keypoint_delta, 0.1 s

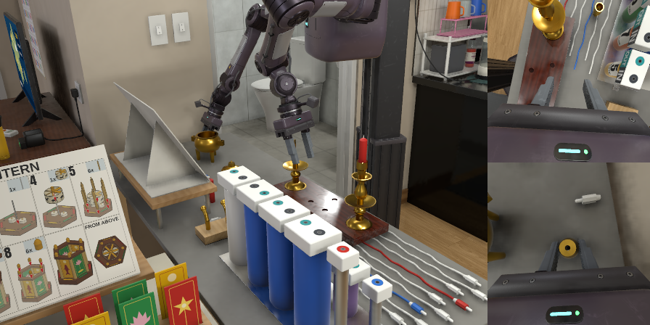R -217 712 1916, -45 87 -21, -43 0 90, 33. L 139 520 1233, 22 94 -26, -76 0 -65, 50. Base. Camera 733, -2 39 92, 100 5 0

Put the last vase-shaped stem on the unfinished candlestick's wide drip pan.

R500495500486499529514500470 B500500500
